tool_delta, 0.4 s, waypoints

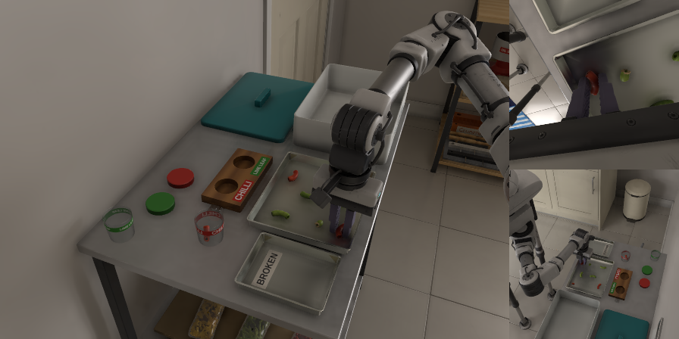R 157 600 583, 0 100 0, -87 0 48, 14. Base. Camera 616, -1 62 79, 100 1 0

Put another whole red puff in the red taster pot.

R504507473500500500499 B500500500
